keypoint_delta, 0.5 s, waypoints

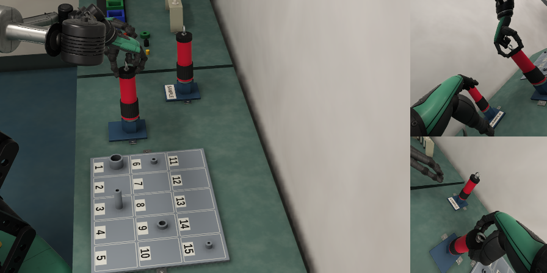R -229 979 1727, -1 100 0, 86 1 51, 43, tips 15 14 124, 25 72 126, 5 73 125, -10 42 56, -22 42 51. L -278 1028 1958, 64 70 -32, -63 71 31, 96, tips 15 12 123, 21 -106 124, 4 -106 125, -12 -107 122, -28 -104 102. Base. Camera 1184, 0 58 82, 100 0 0

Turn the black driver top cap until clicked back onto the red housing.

R500500500506500519492501478t503532492i498483496m500484495r500501499l500500500 L500500500499500500499500499 B500500500
